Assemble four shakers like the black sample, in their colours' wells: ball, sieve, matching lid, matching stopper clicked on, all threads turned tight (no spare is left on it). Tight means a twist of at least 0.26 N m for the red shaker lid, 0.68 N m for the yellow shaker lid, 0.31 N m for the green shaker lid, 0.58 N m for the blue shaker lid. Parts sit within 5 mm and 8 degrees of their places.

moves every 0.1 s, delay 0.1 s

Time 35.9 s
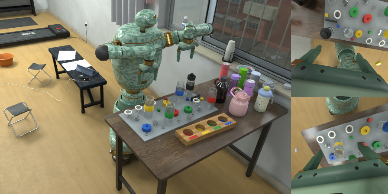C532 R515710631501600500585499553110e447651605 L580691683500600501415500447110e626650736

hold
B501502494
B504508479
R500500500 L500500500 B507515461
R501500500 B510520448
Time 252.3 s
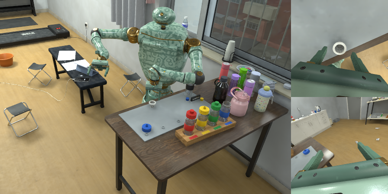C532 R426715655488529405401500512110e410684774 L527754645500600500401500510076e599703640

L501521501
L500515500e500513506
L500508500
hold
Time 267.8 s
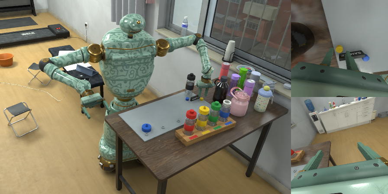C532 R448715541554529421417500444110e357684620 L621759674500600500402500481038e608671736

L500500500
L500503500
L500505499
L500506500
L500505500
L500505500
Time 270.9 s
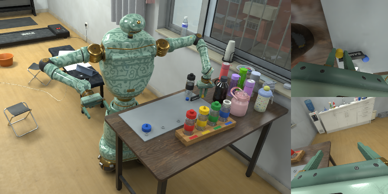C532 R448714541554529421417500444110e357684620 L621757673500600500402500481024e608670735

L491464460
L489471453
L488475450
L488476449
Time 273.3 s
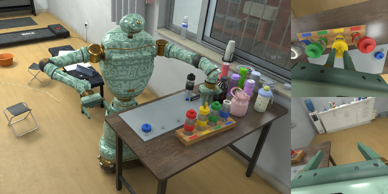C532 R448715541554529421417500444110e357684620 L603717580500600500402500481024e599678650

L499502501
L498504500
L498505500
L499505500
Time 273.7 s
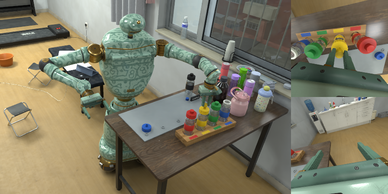C532 R448715541554529421417500444110e357684620 L602719580500600500402500481024e599679650

L500505501
L500505501
L500505501
L500505500
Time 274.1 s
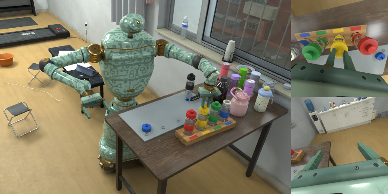C532 R448715541554529421417500444110e357684620 L602721580500600500402500481024e599680651

L500505500
L500505500
L500505501
L500507501
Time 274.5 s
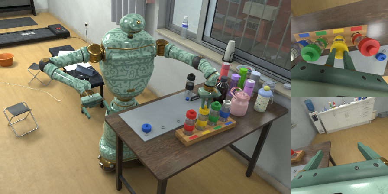C532 R448714541554529421417500444110e357684620 L602722580500600500402500481024e599681651

L500510501
L500512501
hold
hold
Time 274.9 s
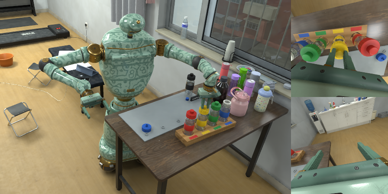C532 R448714541554529421417500444110e357684620 L602723580501600499402500481024e599681651

L501501499500500500500
hold
hold
L500501501
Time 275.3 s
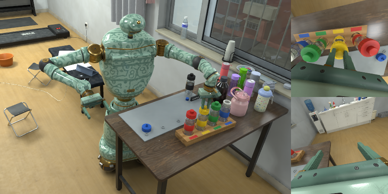C532 R448715541554529421417500444110e357684620 L602723580500600499402500481024e599681651

hold
hold
L500500500
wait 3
L500500500500500500524
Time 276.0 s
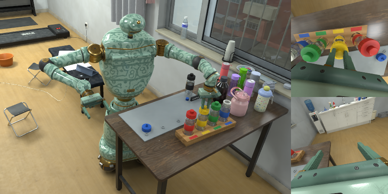C532 R448715541554529421417500444110e357684620 L602723580500600499402500481024e599681651

hold
hold
L500499501
hold
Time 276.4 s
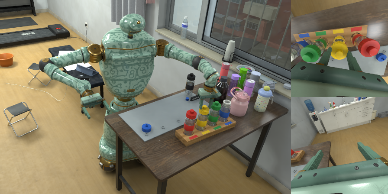C532 R448715541554529421417500444110e357684620 L602723579500600499402500481048e599681650

hold
L499492501501500500537
L496484502
L484475501
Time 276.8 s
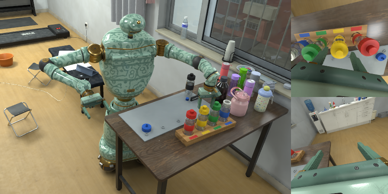C532 R448715541554529421417500444110e357684620 L602721580500600500402500481083e599680650

L471473501
L458485501
L449502501
L446513501500500501500
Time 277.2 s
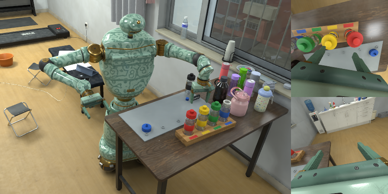C532 R448715541554529421417500444110e357684620 L588713580501600500402501481085e598675649

L446515500
L445515500
L445515501
L446515501e482509483
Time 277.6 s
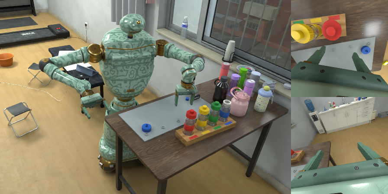C532 R448715541554529421417500444110e357684620 L566720579500600500402500481085e595676645

L446515501
L446514500
L445515501
L447517501
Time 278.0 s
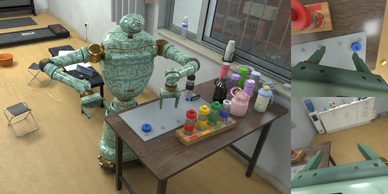C532 R448715541554529421417500444110e357684620 L544726579500600500402500481085e586679638

L449521501
L455529500
L461537500e473526489
L473543501e480532495
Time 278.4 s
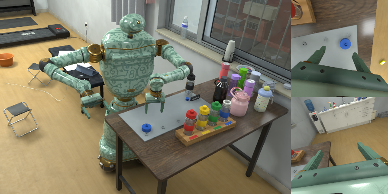C532 R448715541554529421417500444110e357684620 L523736579500600500402500481085e575683631

L484545501
L494539500
L498529500
L500515501
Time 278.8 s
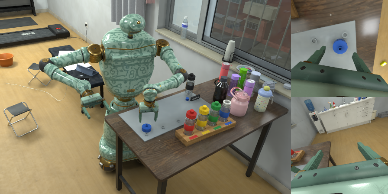C532 R448715541554529421417500444110e357684620 L517753579500600500402500481085e568695630

L501505501
hold
hold
L499512501
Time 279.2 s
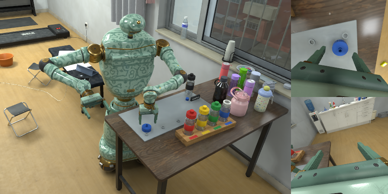C532 R448715541554529421417500444110e357684620 L517756579500600500402500481085e568698630

L497525502
L497529502
L499523501
L500513501
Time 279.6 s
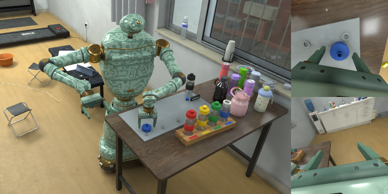C532 R448715541554529421417500444110e357684620 L516765579500600500402500481085e566703631

hold
hold
L500499500
L500499500500500500460
L500499500500500500460
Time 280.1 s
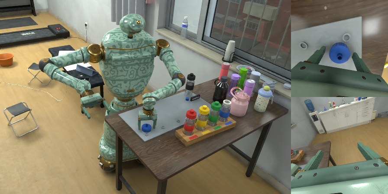C532 R448715541554529421417500444110e357684620 L516767580500600500402500481085e565705632

L500499500500500500460
L500500500500500500490
L500500500500500500490
L500499501500500500490
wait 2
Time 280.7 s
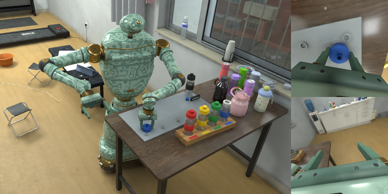C532 R448715541554529421417500444110e357684620 L516767580500600500402500481058e565705632

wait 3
L500487500
L503474502
L517468509500499500500
R500499501 L533472516
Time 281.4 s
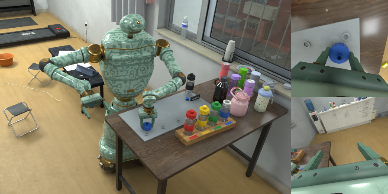C532 R448715541554529421417500444110e357684620 L517762580500600500402500481058e567702631

L544475521501498500500
L548478523501498500500
L549479524501498499500
L549480524501498499500e539489530
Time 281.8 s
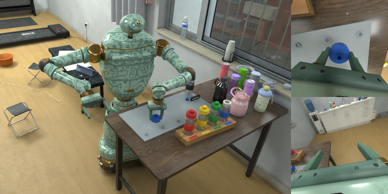C532 R448715541554529421417500444110e357684620 L532751587499600499402499479058e584695639

L549480524501498500500
L549480524501498500500
L549479524501498500500
L549479523501498500500
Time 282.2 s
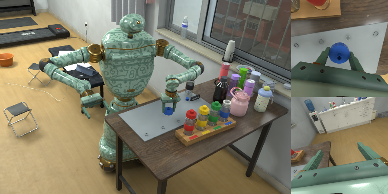C532 R448715541554529421417500444110e357684620 L552743597500600499403500476058e599690652

L550479523501498500500
L551479522501498500500
L551479520
L551479519500498499500
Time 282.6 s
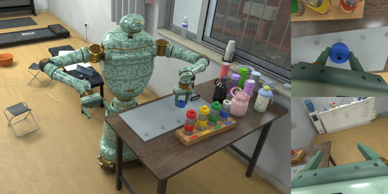C532 R448714541554529421417500444110e357684620 L572734607499600500404499474058e610684668

L552479517500498499500
L552479514501498500500
L553479511501498500500
L553479507500498499500
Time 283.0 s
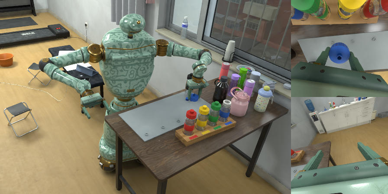C532 R448714541554529421417500444110e357684620 L593726614499600500404499471058e615680682

L553479503500498499500
L553479498500498499500
L552480491500498499500
L551481485500498499500
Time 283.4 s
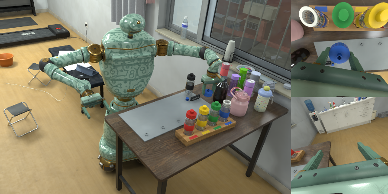C532 R448714541554529421417500444110e357684620 L615717615499600500405499469058e615677686

L551483481500498499500
L549487480
L540505483500498499500
L530523487
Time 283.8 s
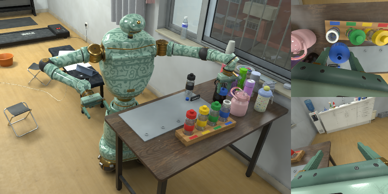C532 R448715541554529421417500444110e357684620 L637710609499600500406499466058e612673673

L518531493
L507526497499499498500
L501516500
hold
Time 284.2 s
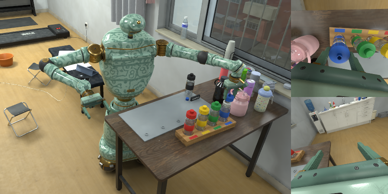C532 R448715541554529421417500444110e357684620 L645720605500600500406500465058e609677666

hold
hold
hold
L499502501
L499503502
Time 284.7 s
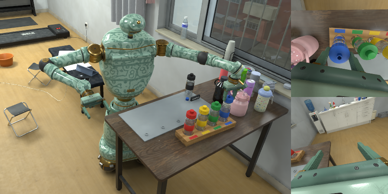C532 R448715541554529421417500444110e357684620 L645722605500600500407500464058e609678667

L500505502
L500505501
L500505500
L500505500
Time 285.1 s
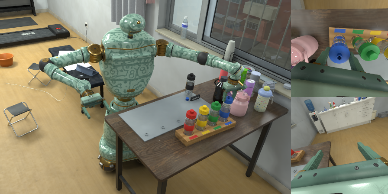C532 R448715541554529421417500444110e357684620 L645724606500600500407500464058e610679668

L500505501
L500507501
L500509500
L500500500
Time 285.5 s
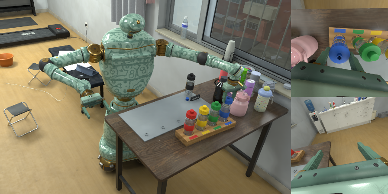C532 R448714541554529421417500444110e357684620 L645725606500600500407500464058e610680668

hold
hold
L500500501
hold
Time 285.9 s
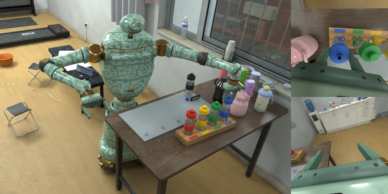C532 R448715541554529421417500444110e357684620 L645725606500600500407500464058e610680668

hold
hold
L500501500
hold
L500502500
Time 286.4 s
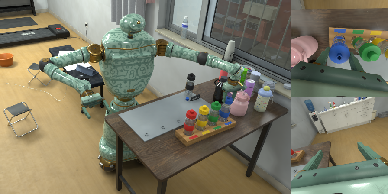C532 R448714541554529421417500444110e357684620 L645725606500600500407500464058e610680668

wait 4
L500501501
L500499501
hold
L500498501
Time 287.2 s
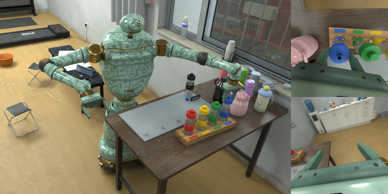C532 R448715541554529421417500444110e357684620 L645725606500600500407500464058e610680668

L499499501
L499502501
L500505500
L500505500
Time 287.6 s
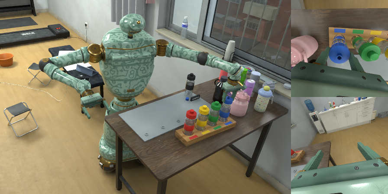C532 R448714541554529421417500444110e357684620 L645725606500600500407500464058e610680668

L500505500
L500505501
L500506501
L500505501
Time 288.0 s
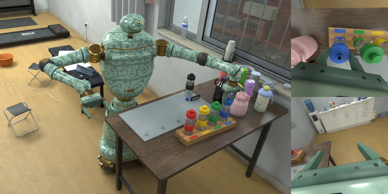C532 R448714541554529421417500444110e357684620 L645727606500600500407500464058e610681668

L500505500
L500506500
L500507500
L501500500
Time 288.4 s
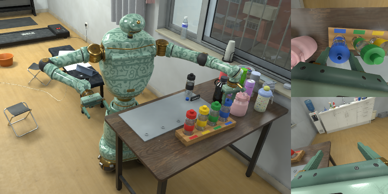C532 R448714541554529421417500444110e357684620 L645728606500600500407500464058e610682668

hold
hold
hold
hold
